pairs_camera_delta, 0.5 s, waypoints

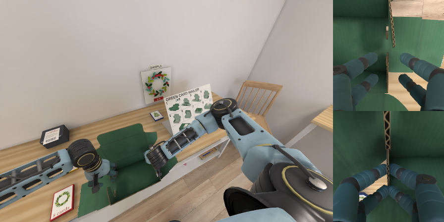R -84 246 628, -23 31 92, -92 25 -31, 0, tips 18 -7 130, 19 6 131, -19 5 130, -19 -5 130. L -272 302 502, 0 76 65, -91 26 -31, 31, tips 18 23 131, 19 -24 131, -19 -24 131, -19 24 131. Base. Camera 1462, 0 -77 -64

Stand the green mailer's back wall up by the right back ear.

R: position x=+1 y=+3 z=+2 rotation rx=-0.2 ry=+0.2 rz=-0.3 thumb thumb_x=+1 thumb_y=+20 thumb_z=-11 index index_x=-1 index_y=-33 index_z=-24 middle middle_x=+0 middle_y=-29 middle_z=-20 ring ring_x=+0 ring_y=+29 ring_z=-20 | L: position x=-3 y=+16 z=+11 rotation rx=-0.1 ry=-0.1 rz=+0.1 grip=+1 thumb thumb_x=+0 thumb_y=+0 thumb_z=+0 index index_x=+0 index_y=+0 index_z=+0 middle middle_x=+0 middle_y=+0 middle_z=+1 ring ring_x=+0 ring_y=+1 ring_z=+0 | base forward=+0 left=+0 turn_left=+0.0
